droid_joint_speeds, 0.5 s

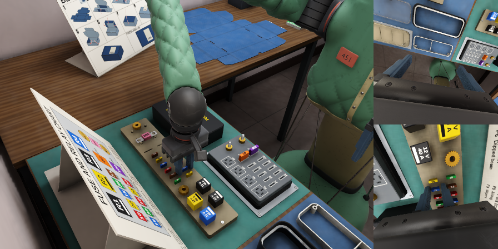R joints 114 32 -122 106 -74 67 -24, 752 -96 33, 0 0 -100, 100 -2 0, 25. L joints 116 60 -92 120 -69 101 -118, 615 283 279, 0 0 -100, 0 -100 0, 110. Torso joints 466. Camera 1098 324 686, -47 -57 -68, -79 61 3

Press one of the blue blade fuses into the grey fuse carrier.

[0.01, 0.01, 0.01, 0.00, 0.01, 0.02, 0.00, 0.92, 0.00, 0.00, 0.00, 0.00, 0.00, 0.00, 0.00, 0.00, 0.000]
